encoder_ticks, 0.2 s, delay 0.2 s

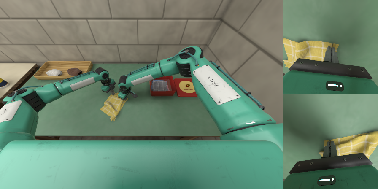R joints 88 -5 -122 78 91 -51 20, 548 136 18, 7 12 -99, -90 43 -1, 2. L joints 62 44 -81 88 78 -77 -72, 599 246 17, -7 -12 -99, 90 -43 -1, 2. Torso joints 685. Base. Head 0 54. Camera 130 2 665, 58 0 -82, 0 -100 0
3050,1995,658,2940,3084,1472,2275,2,2750,2545,1131,3050,2933,1174,1226,2,685,0,0,2048,2049,2666

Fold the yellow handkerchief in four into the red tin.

3090,2017,680,2997,3083,1452,2328,0,2775,2564,1146,3087,2950,1139,1211,0,685,0,0,2048,2050,2666
